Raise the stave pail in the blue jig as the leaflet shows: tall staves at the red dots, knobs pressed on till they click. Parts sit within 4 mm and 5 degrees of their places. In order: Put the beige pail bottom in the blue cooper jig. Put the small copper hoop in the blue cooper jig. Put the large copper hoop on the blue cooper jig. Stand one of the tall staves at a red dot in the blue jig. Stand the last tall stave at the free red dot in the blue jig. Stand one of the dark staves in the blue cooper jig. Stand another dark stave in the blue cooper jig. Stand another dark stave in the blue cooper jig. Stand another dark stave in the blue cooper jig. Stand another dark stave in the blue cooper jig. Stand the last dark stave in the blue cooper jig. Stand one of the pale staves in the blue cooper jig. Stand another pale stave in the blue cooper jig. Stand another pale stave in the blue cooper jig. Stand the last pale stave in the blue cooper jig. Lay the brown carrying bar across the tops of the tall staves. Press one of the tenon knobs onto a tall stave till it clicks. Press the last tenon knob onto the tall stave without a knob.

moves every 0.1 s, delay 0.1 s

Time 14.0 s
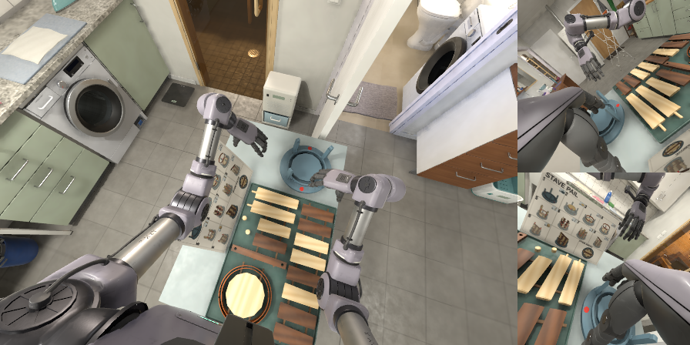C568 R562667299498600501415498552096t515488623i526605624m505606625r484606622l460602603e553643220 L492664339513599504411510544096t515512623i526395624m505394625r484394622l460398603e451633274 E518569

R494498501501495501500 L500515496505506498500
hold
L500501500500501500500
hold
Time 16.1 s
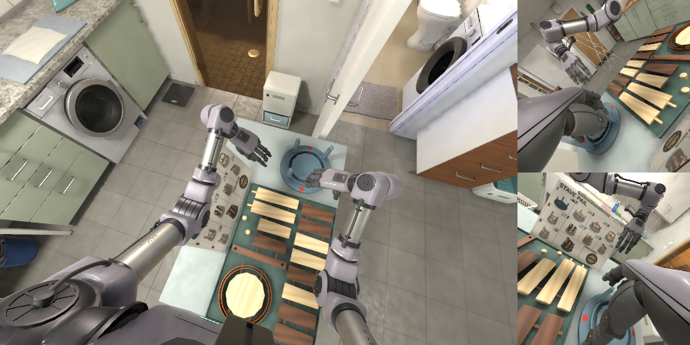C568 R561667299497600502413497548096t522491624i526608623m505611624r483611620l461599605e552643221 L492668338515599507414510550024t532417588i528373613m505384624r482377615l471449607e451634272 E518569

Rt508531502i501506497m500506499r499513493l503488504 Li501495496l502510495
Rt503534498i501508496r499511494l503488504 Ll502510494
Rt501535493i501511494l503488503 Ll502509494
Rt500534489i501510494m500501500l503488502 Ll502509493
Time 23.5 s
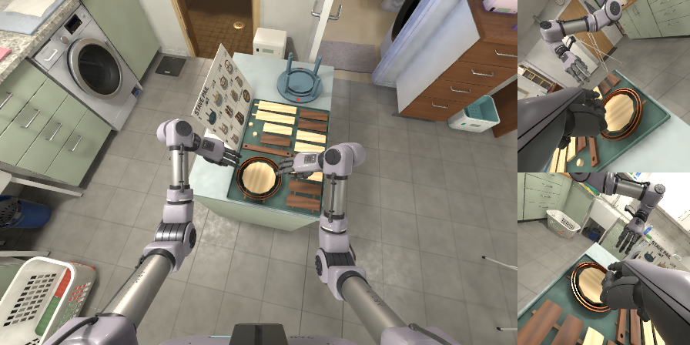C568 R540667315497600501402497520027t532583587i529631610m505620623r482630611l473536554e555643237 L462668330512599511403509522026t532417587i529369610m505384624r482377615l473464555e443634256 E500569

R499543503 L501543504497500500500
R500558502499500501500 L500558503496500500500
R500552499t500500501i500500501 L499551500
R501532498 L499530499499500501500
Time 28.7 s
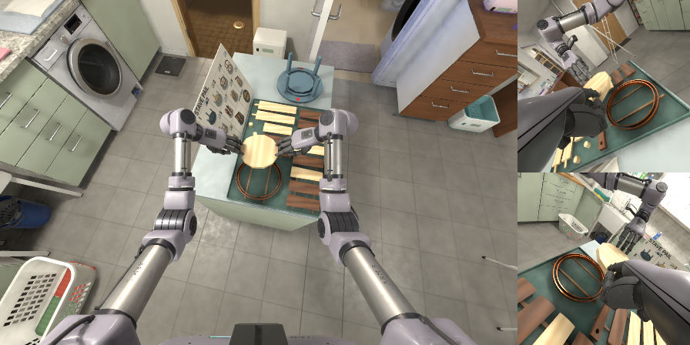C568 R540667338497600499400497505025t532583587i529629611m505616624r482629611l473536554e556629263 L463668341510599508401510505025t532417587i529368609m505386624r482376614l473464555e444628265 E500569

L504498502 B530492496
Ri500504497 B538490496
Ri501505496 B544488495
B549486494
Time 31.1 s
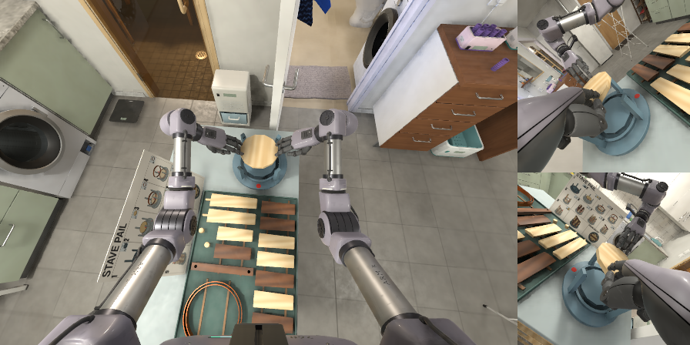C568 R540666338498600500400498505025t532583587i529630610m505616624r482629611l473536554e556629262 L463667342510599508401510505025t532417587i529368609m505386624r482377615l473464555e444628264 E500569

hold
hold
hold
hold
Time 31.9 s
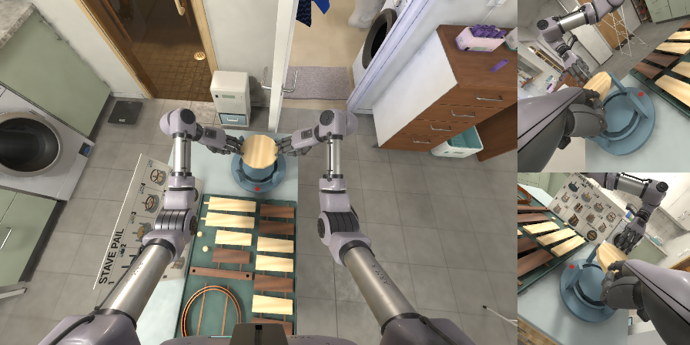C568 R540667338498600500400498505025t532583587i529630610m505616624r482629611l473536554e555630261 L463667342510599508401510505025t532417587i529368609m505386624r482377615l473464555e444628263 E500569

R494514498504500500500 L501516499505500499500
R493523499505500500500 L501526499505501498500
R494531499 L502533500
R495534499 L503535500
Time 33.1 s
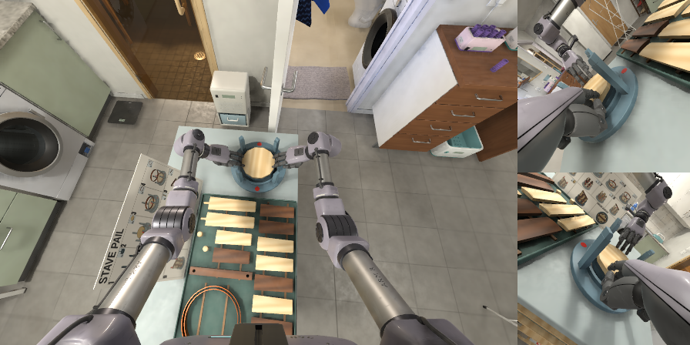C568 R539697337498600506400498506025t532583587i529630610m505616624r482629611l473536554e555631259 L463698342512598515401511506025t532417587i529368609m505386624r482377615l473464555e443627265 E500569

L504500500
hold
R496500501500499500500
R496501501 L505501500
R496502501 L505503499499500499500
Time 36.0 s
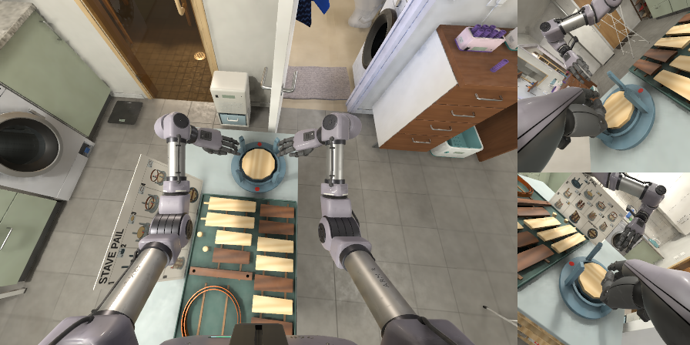C568 R542666337498600506400498505025t532583587i529630610m505617624r482629611l473536554e556631259 L460668342512598515401511506026t532417587i529368609m505384624r482377615l473464555e441630261 E500569

Lt500500501
Lt500505508i500504503r500502501
Lt498530529i499512508m500503500r502524507
Lt491562538i498518512m500507501r506565495l500499501
Lt486583526i498520511m500509501r506577464l500499503
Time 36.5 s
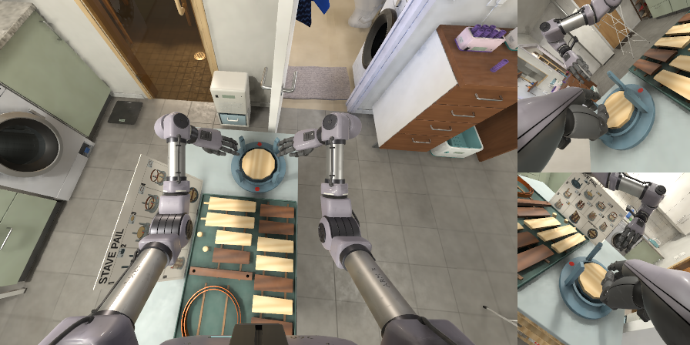C568 R542666337498600506400498505025t532583587i529630610m505617624r482629611l473536554e556631259 L460668342512598515401511506046t530444616i528380617m505387624r485407622l473464555e441630261 E500569

Lt486564509i498514507r504553445l500499504
Lt490539497i499508504l500499504
hold
Lr500500495
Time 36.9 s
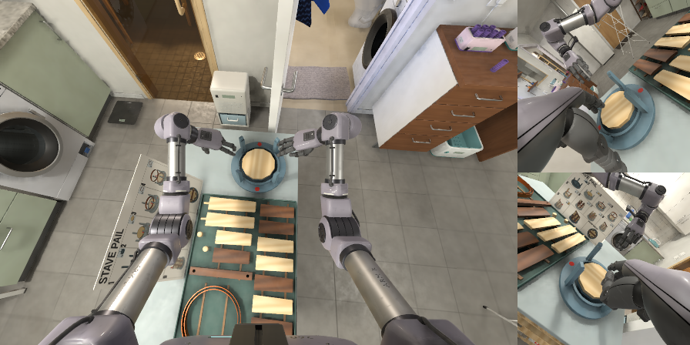C568 R542666337498600506400498505025t532583587i529630610m505617624r482629611l473536554e556631259 L460668342512598515401511506096t516510624i526395625m505393625r489460568l473463559e441630261 E500569

Rt500500501
Rt500494510i500496503r500499501 Lt500501500
Rt498472529i499489508m500497501r502480508
Rt492440537i498481512m500493501r506432501l500501502
Rt486416525i498481511m500491501r507417471l500501504
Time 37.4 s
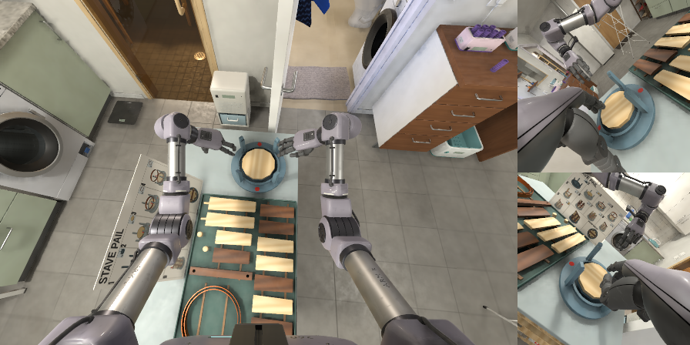C568 R542666337498600506400498505036t532568607i528623615m505615625r483616617l473536554e556631259 L460668342512598515401511506096t515512623i526396625m505393625r489460566l473463560e441630261 E500569

Rt486438510i498486507m500493500r504439448
Rt489460497r501477458l500501503
Rt495484496
Rr500499494
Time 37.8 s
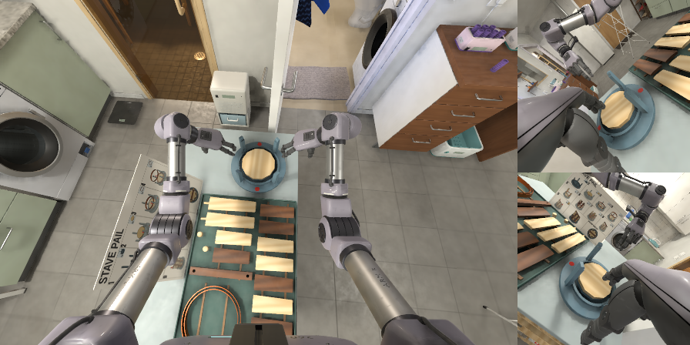C568 R542666337498600506400498505096t516493625i526606624m505607625r489540571l473537559e556631259 L460668342512598515401511506096t515512623i526396625m505393625r489460566l473463560e441630261 E500569

Rr500500496 L500499500
L500494501
L500485501
L500469501
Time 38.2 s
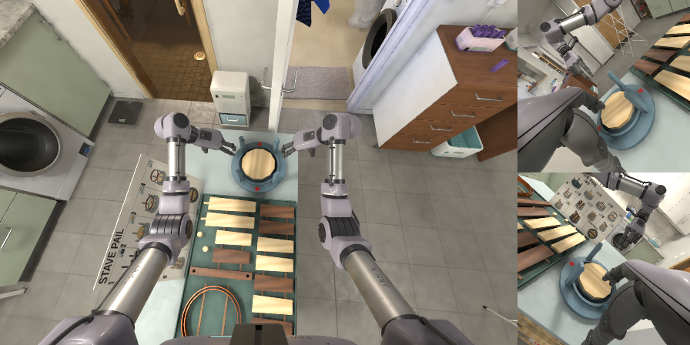C568 R542666337498600506400498505096t515488623i526606624m505607625r489540566l473538559e556631259 L460666342512598515401511506096t515512623i526396625m505393625r489460566l473463560e440630261 E500569

L500457500
L500464500
L500478499
L500492499
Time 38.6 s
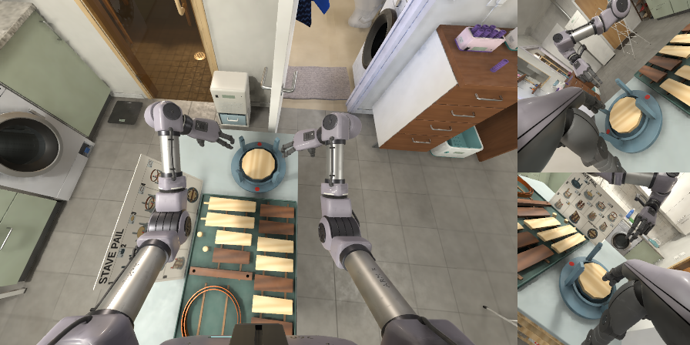C568 R541666337498600506400498505096t515488623i526606624m505607625r489540566l473538559e556631259 L460651342512598515401511506096t515512623i526396625m505393625r489460566l473463560e440628263 E500569

hold
hold
hold
B498500501
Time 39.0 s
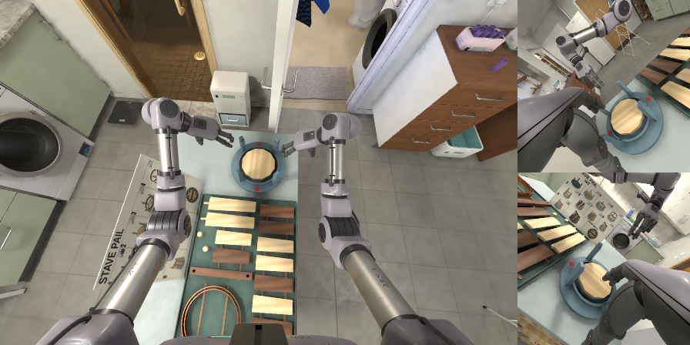C568 R542666337498600506400498505096t515488623i526606624m505607625r489540566l473538559e556631259 L460650342512598515401511506096t515512623i526396625m505393625r489460566l473463560e440628264 E500569

B492500506
B484500512
B475500518
B466500524
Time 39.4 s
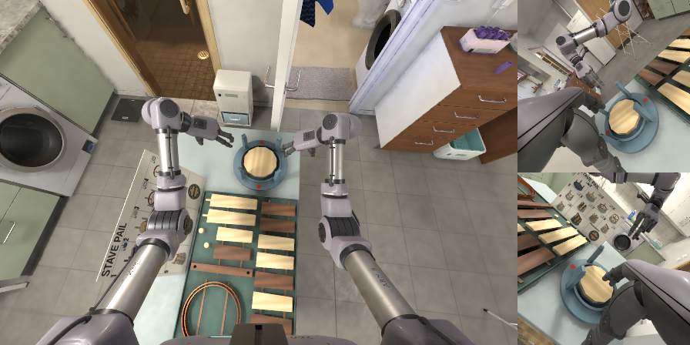C568 R542666337498600506400498505096t515488623i526606624m505607625r489540566l473538559e556631259 L460650342512598515401511506096t515512623i526396625m505393625r489460566l473463560e440628264 E500569

B458500530
B451500536
B445499540
B440499544
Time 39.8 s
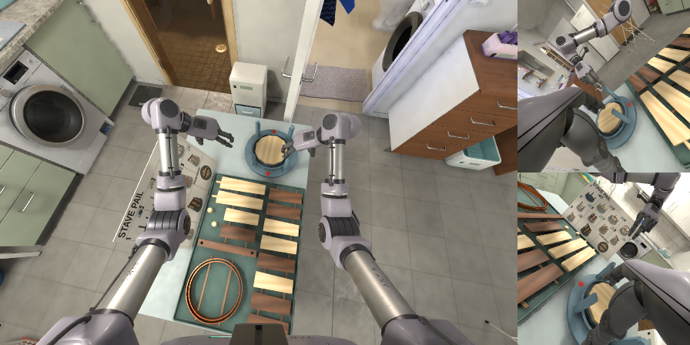C568 R541666337498600506400498505096t515488623i526606624m505607625r489540566l473538559e556631259 L460650342512598515401511506096t515512623i526396625m505393625r489460566l473463560e440628264 E500569

R501500499 B436499547
B433498550
B429498552
B427498554
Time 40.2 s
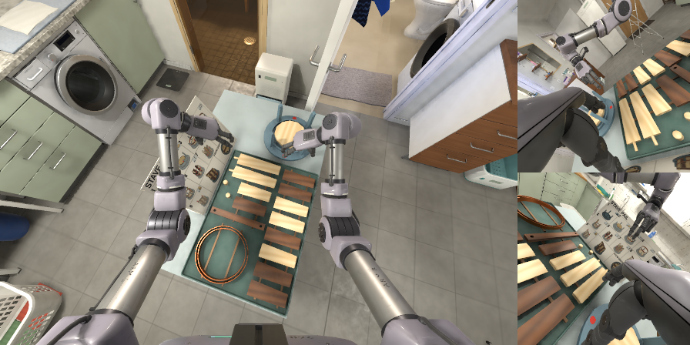C568 R542666338498600506400498505096t515488623i526606624m505607625r489540566l473538559e556631259 L460650342512598515401512506096t515512623i526396625m505393625r489460566l473463560e440628264 E500569

B426498554
B428498553
B430498551
B433498549
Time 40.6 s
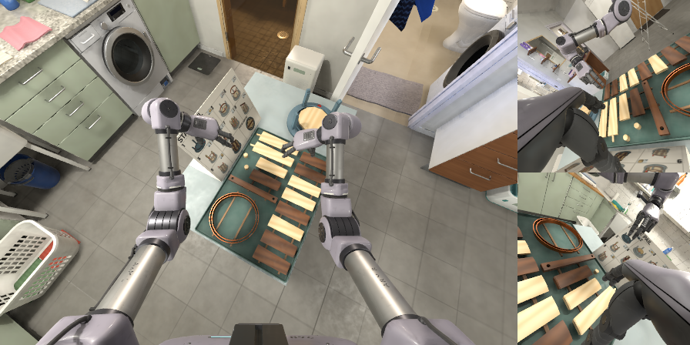C568 R542666337498600506400498505096t515488623i526606624m505607625r489540566l473538559e556631259 L460650342512598515401512506096t515512623i526396625m505393625r489460566l473463560e440628264 E500569

B436498547
B442499543
B448500538
B455500533
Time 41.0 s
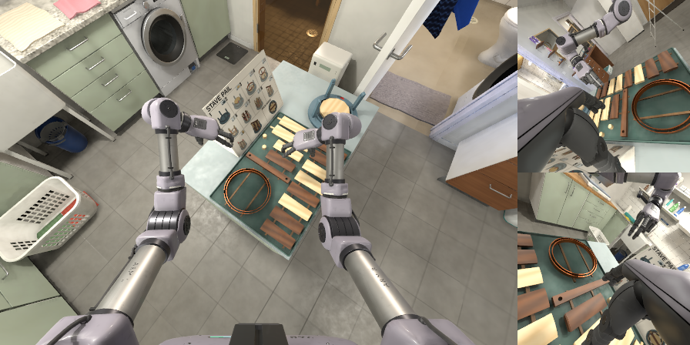C568 R542666337498600506400498505096t515488623i526606624m505607625r489540566l473538559e556631259 L460650342512598515401512506096t515512623i526396625m505393625r489460566l473463560e440628264 E500569

B462500528
B469500523
B477500517
B486500510
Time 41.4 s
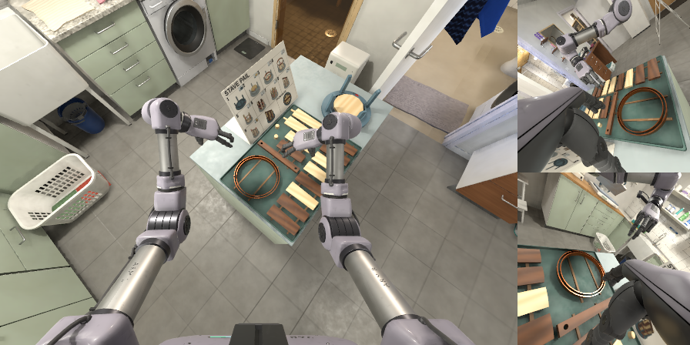C568 R542666337498600506400498505096t515488623i526606624m505607625r489540566l473538559e556631259 L460650341512598515401512506096t515512623i526396625m505393625r489460566l473463560e440628264 E500569

hold
hold
hold
hold
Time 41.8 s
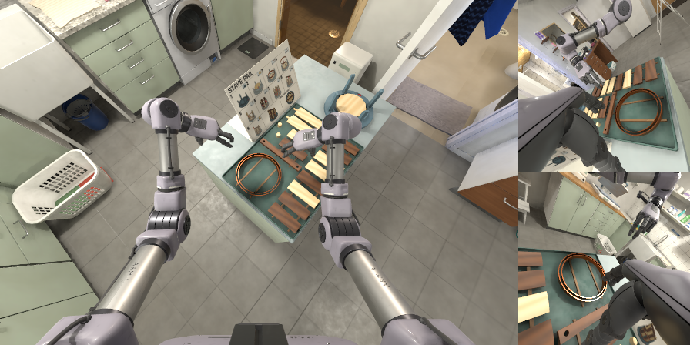C568 R542666337498600506400498505096t515488623i526606624m505607625r489540566l473538559e556631259 L460650342512598515401511506096t515512623i526396625m505393625r489460566l473463560e440628264 E500569

hold
hold
Ri500498501 L500501500t500499500i500501500m500501500
R498503499t500503501i499494501m500496500 L502505499t500496501i500504500m500505500
R495508498499500501500t500507501i499490501m500492500 L505513498t500492501i499506500m500508500
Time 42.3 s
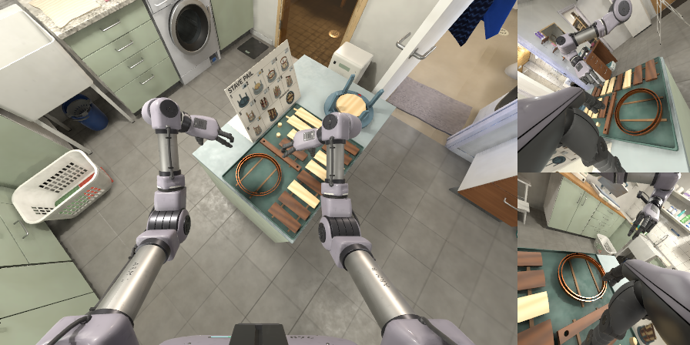C568 R542666337498600506400498505096t515488623i526605625m505606625r489540566l473538559e556631259 L460650342512598515401511506096t515512623i525399626m505394625r489460566l473463560e440628263 E500569

R489520496498499502500t499510501i499489500m500490500 L511530495499499499500t500490501i499506499m500510500
R483533493498498503500t499511500m500489500 L517548492499498499500t500489501i499506499m500511501
R477542488498498504500t500510500i499494499m500489500 L521557487499498500500t500491500i499507499m500511500
R475544486497498505500t500510500i499493500m500489500 L522559483500498501500t500495499i499508500m500511500
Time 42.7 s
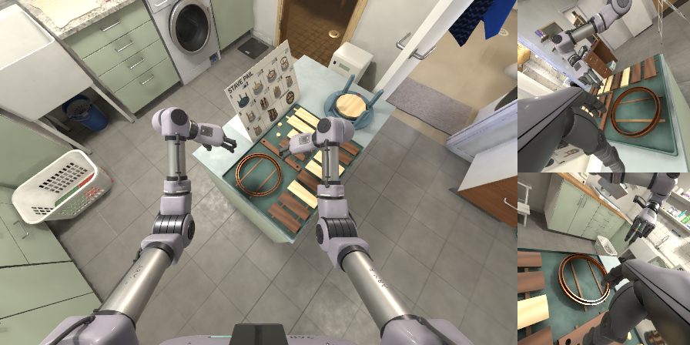C568 R536676335495600504400495503078t515500624i525592625m505594625r489540566l473538559e553633257 L466665339513598514401512505077t515499626i525407626m505406625r489460566l473463560e445632258 E500569

R478537487t500511500i499491500m500489500 L521557481t500497498i499510500m500511500
R484527490499499502500t500511500i499490500m500489500 L518551481500499501500t500495500i499510500m500511500
R490516493t500511500i499489500m500489500 L513536485t500492500i499511500m500511500
R497506498500500501500t500510500i499489500m500489500 L508519491500500501500t500490500i499511500m500511500
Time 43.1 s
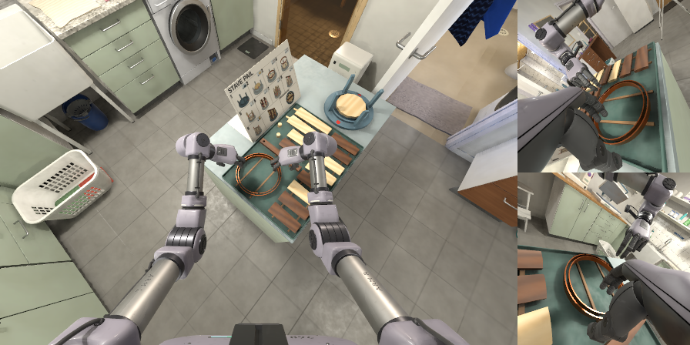C568 R527690330490599500401490501052t515513624i524580625m505580625r489540566l473538559e549634254 L474688332511598513401511503058t515493624i524420626m505421625r489460566l473463560e451637250 E500569

Rt500510500i499489500m500489500 L503507497t500489500i499511500m500511500
Rt500509500i499489500m500489500 Lt500489500i499511500m500511500
Rt500510500i499494500m500495500 Lt500489500i499506500m500505500
Rt500503500i500495500m500496500 Lt500489500i500505500m500504500
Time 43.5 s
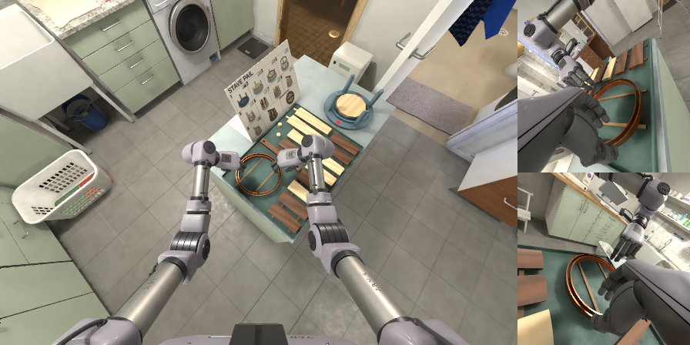C568 R527691330489599500401489501027t515525624i522566626m505566625r489540566l473538559e549634254 L475691330511599513401510503031t515480625i522434626m505434625r489460566l473463560e452638249 E500569

Rt500504500 Lt500499500
Rt500502499i500497499m500498499 Lt500493498i499506498m500506498r500500499l500500499
Rt501508498i500496498m500496498r500501498l500500499 Lt499500500i500501500m500501500
R500504499t500499500i500501500m500499500r500501500l500500501 L501504500t500496500i500499500m500499500r500500501l500499500
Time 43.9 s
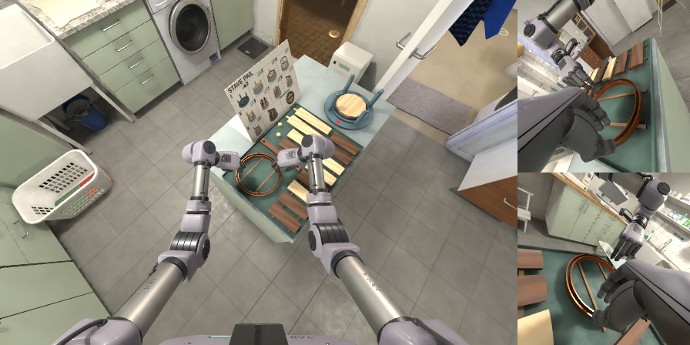C568 R527691330489599500401489501018t515530624i522562625m505563625r489540566l473538559e549634254 L475691330511599513401510503018t515473624i522439625m505439624r489460565l473463559e452638249 E500569

R500510499t500503500i500499500m500499500r500500499l500500499 L501511500t500496499i500501500m500501500r500499500l500499500
R500514498t500506499i500497500m500498500r500500498l500500498 L501515500501500500500t501486496i500506498m500506498r500499498l500500498
R500514499t501510497i500495498m500495498r500500497 L500515500t500501500i500499500m500499500r500500501l500501500
R500514500t500497501i500503501m500502501r500500501l500500501 L500514499t500503502r500501501
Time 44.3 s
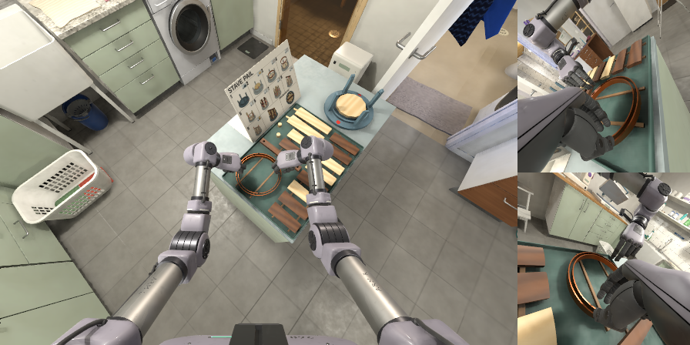C568 R527695329489599500401489501010t515535623i522560624m505561624r489540564l473538558e550634255 L475695330511598514401510503008t516464622i522441624m505441624r489459564l473462558e452638249 E500569

R500514500 L500514500
R500513500l500500502 L500513500
R500511500i500501500 L499511500
R500508500 L500508500
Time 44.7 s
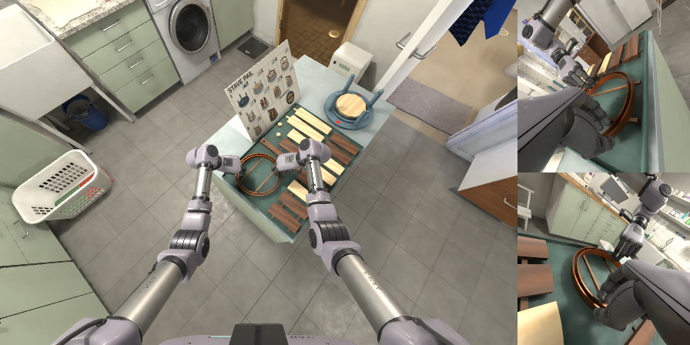C568 R527700329489599500401489501017t515531624i522563626m505563625r489540566l473538559e550633256 L475701330511598514401511503018t515470625i522437625m505437625r489460566l473463559e452637250 E500569

R500506500 L500506501
R501504500 L499503500
R503502501 L497501500
R505501500 L495500500
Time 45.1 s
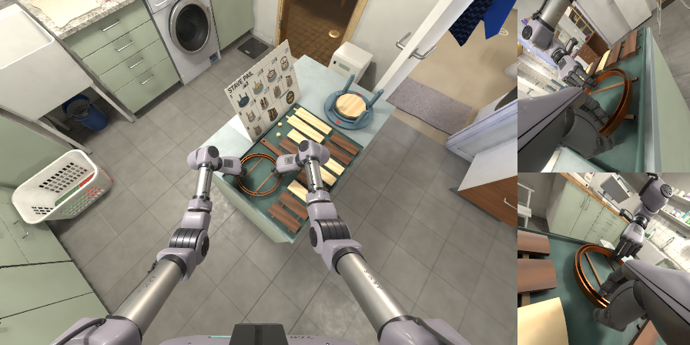C568 R527703329489599500401489501018t515531625i522564625m505563626r489540566l473538559e550633257 L475703330511598514401510503018t515470625i522437625m505437625r489460566l473463559e451637251 E500569

R506500500 L495500500
R505500500 L495500500
R505500500m500497499 L496501500m500503500
R504498500i500495499m500495498 L496499500i500504499m500504499
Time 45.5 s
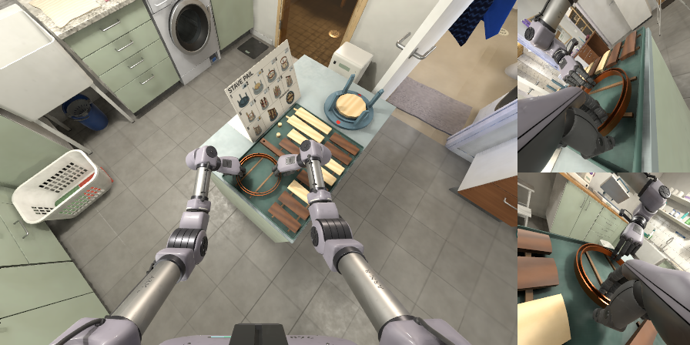C568 R528703329489599500401489501022t515531625i522567626m505567627r489540566l473538559e551633257 L474703330511598514401511503022t515470625i522433626m505433626r489460566l473463559e450637251 E500569

R503495499i499493499 L497495500i500505499m500506499
R503492500m500493498 L497491500i499506499m500507498
R503489500i499492498m500493497 L497489500i499507499m500508498
R503488500i499491498m500492497 L498488500i499508498
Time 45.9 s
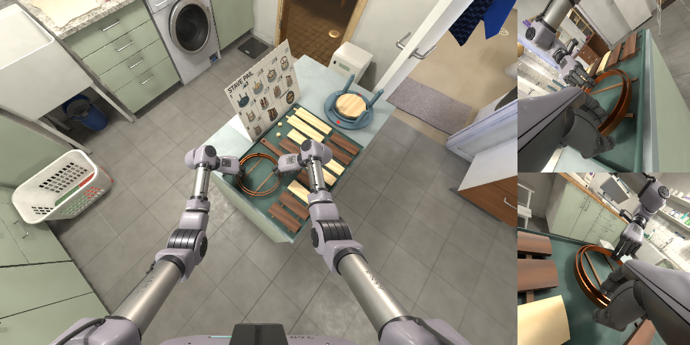C568 R529700329489599500401489501022t515530625i522568627m505567627r489540566l473538559e551633256 L473700330511598514401511503023t515470625i522432626m505432627r489460566l473463559e451637250 E500569

R503488500i499490498m500491497 L498488500i499509498m500509497
R503492500i499490497m500491497 L497492500i499510498m500510497
Ri499490497 L496496500i499510497m500510496
R504499500i499490497m500491496 Li499510497m500510496
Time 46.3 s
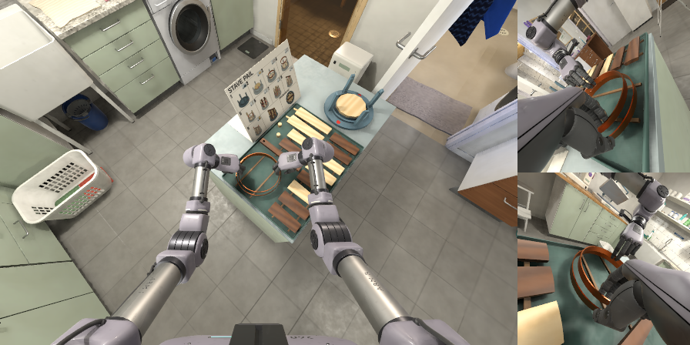C568 R528696329489599501401489501020t515530625i522566626m505566626r489540566l473538559e551634255 L474696330511598514401511503021t515470625i522434626m505434627r489460566l473463559e451638249 E500569

Ri499490497m500491496 Li499510497m500511496
R505500500i499489497 Li499510497m500511496
Rt500501500i499492498m500493498 Lt500498500i499508498m500508497
Rt500505500i500496499m500497499 Lt500495499i500504499m500504498
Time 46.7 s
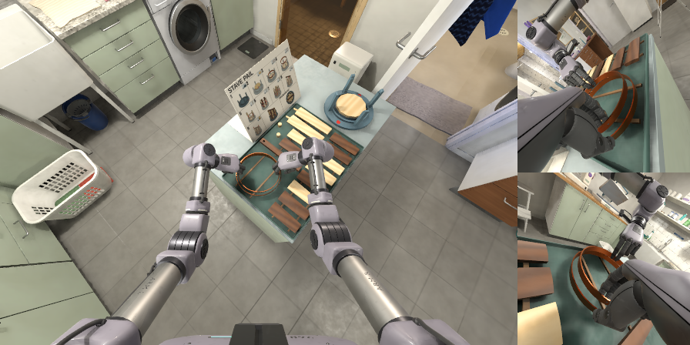C568 R528696329489599500401489501020t515530625i522566626m505565626r489540566l473538559e551634255 L474696330512598514401511503020t515470625i522435626m505435626r489460566l473463559e451638249 E500569

R505499500i500497499m500498499 L496499501t500494500i500502500m500502499
R504498500t500505500i500497499m500498499 Lt500495500
R503498500t500505500 L497498500t500496500i500504499m500503499
R502498500t500505500i500496499m500497499 L497498500t500495500
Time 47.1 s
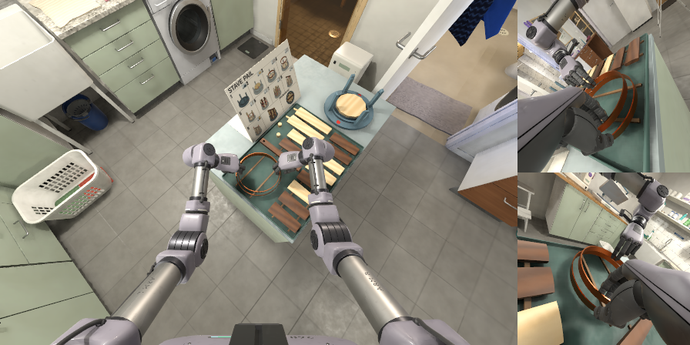C568 R529696329489599500401489501017t515536625i522568626m505568626r489540566l473538559e551634255 L473696330511598514401511503017t515464625i522432627m505432627r489460566l473463559e451638249 E500569

R502498500t500505500i500496499 L497498500t500495500
R502498500t500505500 Lt500496500
R502498500t500502499i500495499m500495498 L498498500t500499499i500506499
R502498500t501510495i499490497m500491496r500500499l500500499 L498498500t501490496i499510498m500509497r500499499l500499499
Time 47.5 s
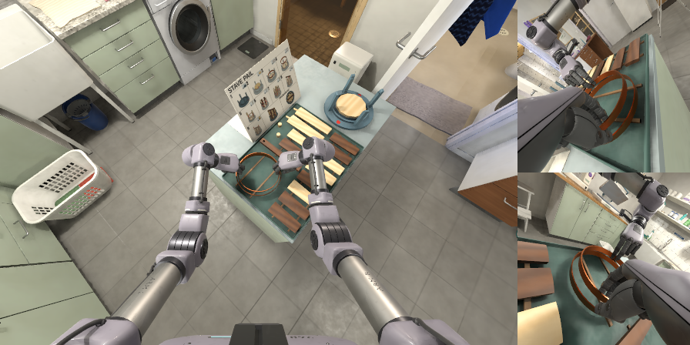C568 R529695329489599500401489501012t515542625i522569626m505568627r489540566l473538559e551634254 L473695330511598514401511503012t515459625i522432626m505432627r489460566l473463559e451638249 E500569

R502498500t502520490i499484495m500485494r500500497l500500497 L498498500t502480490i499516495m500515494r500500497l500500498
R503498500t504527485i498479493m500481492 L498498500t504472484i498521492m500520491r500500497l500500497
R504498500t503519489r500500497l500500498 Lt503480489m500518492r500500497
Rt503515491r500500497l500500498 L496499500t503484491r500500497l500500498
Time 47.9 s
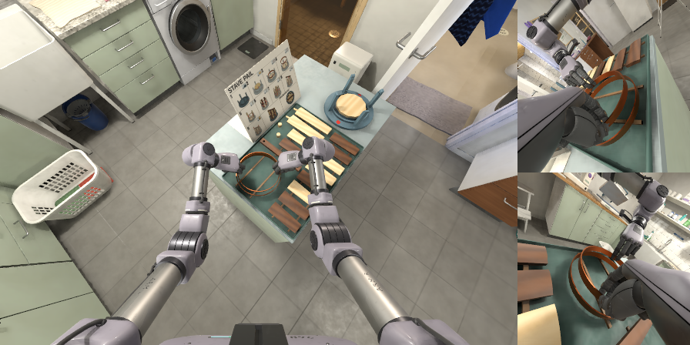C568 R528694329489599500401489501000t516554619i522566625m505565625r489540563l473538557e551634254 L474694330511598514401511503000t516446619i522435626m505435626r489460563l473463557e451638249 E500569

R504498501l500500498 L495498500r500500497l500500498
R504491501r500500497l500500498 L495492500r500500497l500500498
R504483501l500501498 L496484501r500499497l500499498
R505470506r500501497l500501498 L496469508
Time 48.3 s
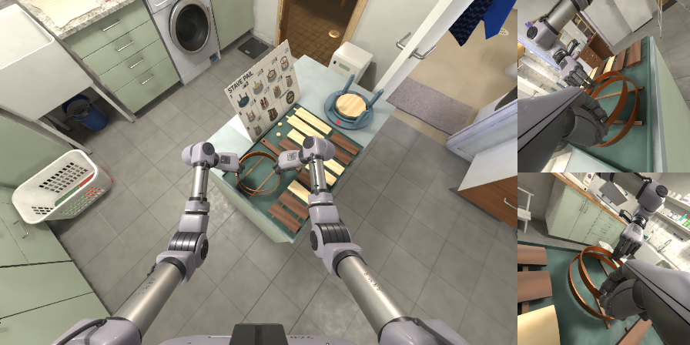C568 R528691329488599500401488501000t516554619i522565625m505565625r489540559l473538554e551635254 L474692330512598514401511503000t516447619i522435625m505435626r489460559l473463554e451638248 E500569

R505457512499502499500 L496457517500501501500r500499498l500499498
R504450520500503499500r500501498l500501498 L497450526500503501500
R504453522500504499500 L498452529500503501500
R503464517 L499464523499503501500r500499499l500499499
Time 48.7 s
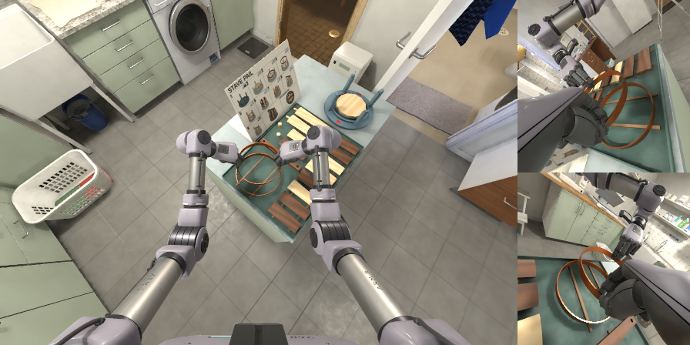C568 R528674335489599501401489504000t516554619i522565625m505565625r488542557l473539552e551631259 L474674337512598514401511506000t516447619i522436625m505435626r488459557l473461552e451632258 E500569

R502476511499502499500r500501499l500501499 L500477515
R501488505 L499488507
hold
hold
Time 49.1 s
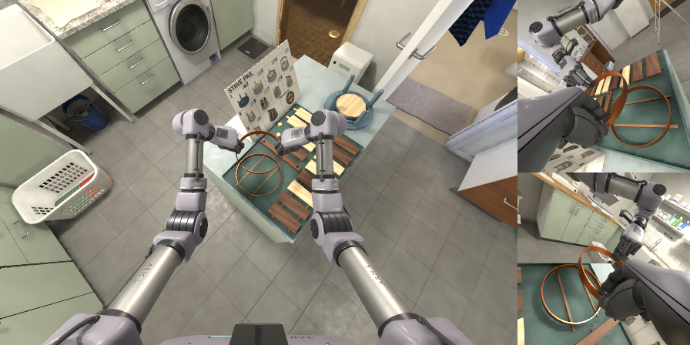C568 R528665339489599501401489506000t516553619i522564625m505564625r488542556l472540551e550629262 L475666343512598513401511508000t516447619i522436625m505436625r488458556l472461551e452628263 E500569

hold
hold
R501500500500501499500 B504500497
B510501492
B518502485
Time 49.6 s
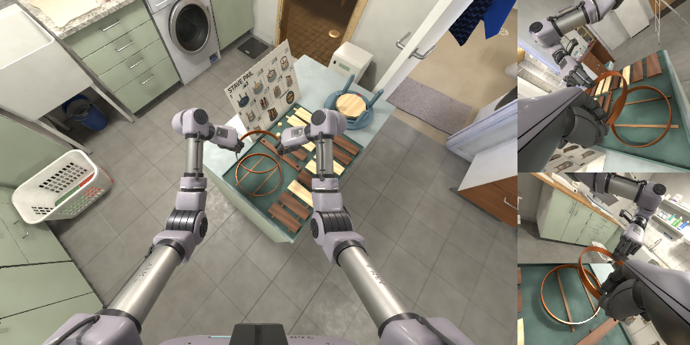C568 R528666339489599500401489507000t516553619i522564625m505564625r488543556l472540551e550629263 L475666342512598513401511508000t516447620i522436625m505436625r488458556l472461551e452628264 E500569

R502499502 B527503479
B536503472
B542504467
Lt503483489i499517494r500499499l500499499 B549504460
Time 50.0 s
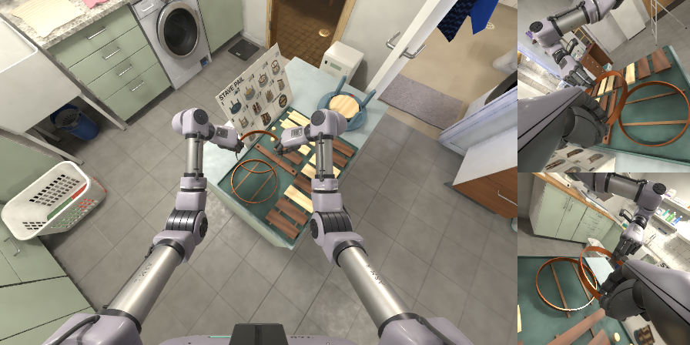C568 R528665339489599501401489507000t516553619i522564625m505564625r488543556l472540551e551629264 L474666343512598513401511508000t516447620i522436625m505436625r488458556l472461551e452628266 E500569

B555504456
L499499501 B561504452
B565504449
B568504446
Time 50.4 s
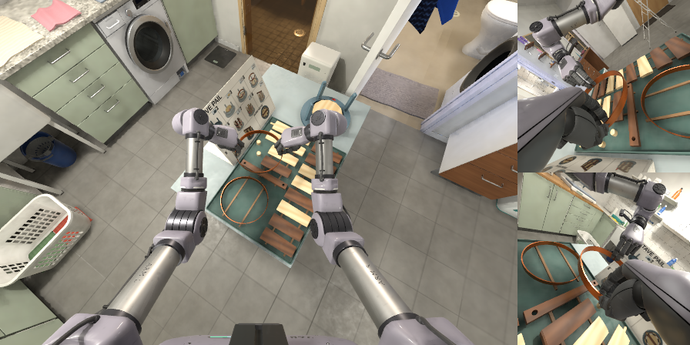C568 R528665339489599501401489507000t516553619i522564625m505564625r488543556l472540551e551629264 L475666343512598513401511508000t516448619i522437625m505436625r488457555l472460550e453628267 E500569

B571505443
B573505441
B573504442
B574504441
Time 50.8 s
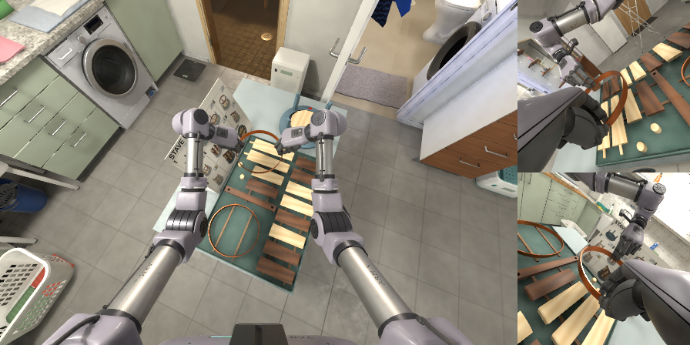C568 R528665339489599501401489507000t516553619i522564625m505564625r488543556l472540551e552629265 L475666343512598513401511508000t516448619i522437625m505436625r488457555l472460550e453628268 E500569

B571504443
B569504444
B566504447
B561504451
